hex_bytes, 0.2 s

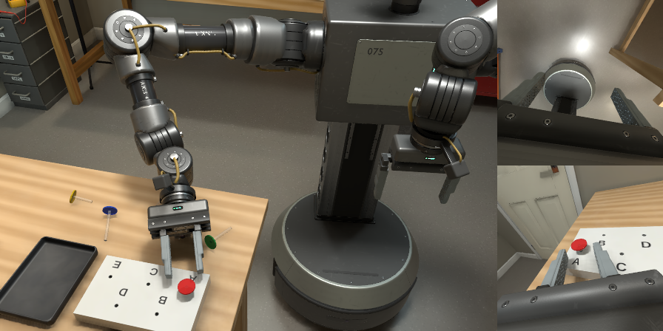R -114 605 427, 17 26 -95, -99 2 -17, 43. L 304 546 551, 0 100 0, -100 0 9, 110. Camera 654, 0 65 76, 100 0 0

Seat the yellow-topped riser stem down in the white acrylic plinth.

8088C26BC7EC6FC9739C4800800800800800800000
